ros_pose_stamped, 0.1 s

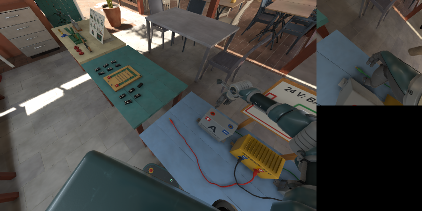R 653 -205 906, -29 17 -94, 90 -29 -33, 43, tips 14 18 125, 24 76 126, 6 75 125, -10 41 66, -21 39 60. Base. Head 22 57. Camera 121 22 1521, 51 21 -84, 38 -93 0
pose: {position: {x: 0.6528, y: -0.2050, z: 0.9062}, orientation: {x: -0.799, y: -0.575, z: 0.070, w: 0.158}}
gripper: {position: 0.0425}
thumb: {thumb_x: 0.0145, thumb_y: 0.0180, thumb_z: 0.1245}
index: {index_x: 0.0242, index_y: 0.0755, index_z: 0.1257}
middle: {middle_x: 0.0064, middle_y: 0.0754, middle_z: 0.1254}
ring: {ring_x: -0.0100, ring_y: 0.0407, ring_z: 0.0659}
little: {little_x: -0.0211, little_y: 0.0390, little_z: 0.0596}
base: {forward: 0.0000, left: 0.0000, turn_left: 0.000}
head: {pan: 0.385, tilt: 0.987}

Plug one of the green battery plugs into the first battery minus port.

pose: {position: {x: 0.6513, y: -0.2110, z: 0.8838}, orientation: {x: -0.789, y: -0.589, z: 0.068, w: 0.159}}
gripper: {position: 0.0424}
thumb: {thumb_x: 0.0138, thumb_y: 0.0178, thumb_z: 0.1244}
middle: {middle_x: 0.0065, middle_y: 0.0753, middle_z: 0.1254}
ring: {ring_x: -0.0101, ring_y: 0.0405, ring_z: 0.0656}
little: {little_x: -0.0216, little_y: 0.0390, little_z: 0.0592}
base: {forward: 0.0000, left: -0.0001, turn_left: 0.000}
